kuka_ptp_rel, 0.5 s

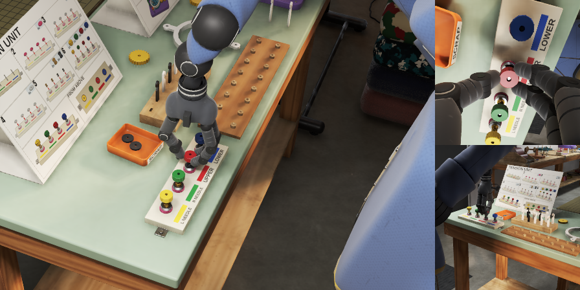R joints 128 8 -114 119 -57 24 -3, 569 111 930, 0 0 -100, -92 -39 0, 15, tips 0 -20 177, 15 18 178, -15 17 178. Torso joints 543. Base. Camera -86 1071 2071, 37 -62 -69, -82 -56 6

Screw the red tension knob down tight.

PTP_REL {A1 -3.71, A2 1.37, A3 4.07, A4 -0.30, A5 -5.46, A6 -1.28, A7 51.80}
GRIP(0.4)
SET_torso({t1 0.8})
